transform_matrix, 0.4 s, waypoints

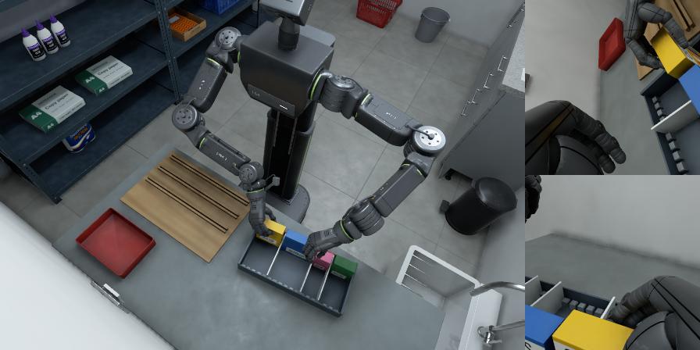R 464 232 131, -10 63 -77, 98 19 2, 27, tips 12 17 104, 18 57 106, 3 57 105, -10 56 102, -23 55 92. L 504 395 216, 32 13 -94, -46 89 -4, 13, tips 13 -26 105, 18 -51 105, 3 -52 105, -11 -52 102, -23 -54 92. Base. Camera 900 395 1121, -50 -25 -83, -53 85 6
right matrix: -0.158 0.982 -0.103 0.464 0.751 0.187 0.633 0.232 0.641 0.023 -0.767 0.131; gripper: 0.027; thumb: 0.012 0.017 0.104; index: 0.018 0.057 0.106; middle: 0.003 0.057 0.105; ring: -0.010 0.056 0.102; little: -0.023 0.055 0.092
left matrix: -0.829 -0.459 0.320 0.504 -0.443 0.887 0.126 0.395 -0.342 -0.037 -0.939 0.216; gripper: 0.013; thumb: 0.013 -0.026 0.105; index: 0.018 -0.051 0.105; middle: 0.003 -0.052 0.105; ring: -0.011 -0.052 0.102; little: -0.023 -0.054 0.092
base: 0.000 0.000 0.000

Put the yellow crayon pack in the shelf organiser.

right matrix: -0.158 0.982 -0.103 0.459 0.750 0.187 0.634 0.231 0.642 0.023 -0.766 0.107; gripper: 0.014; thumb: 0.011 0.035 0.100; index: 0.018 0.048 0.104; middle: 0.003 0.055 0.104; ring: -0.010 0.053 0.101; little: -0.023 0.054 0.092
left matrix: -0.831 -0.454 0.321 0.504 -0.436 0.891 0.130 0.395 -0.344 -0.032 -0.938 0.216
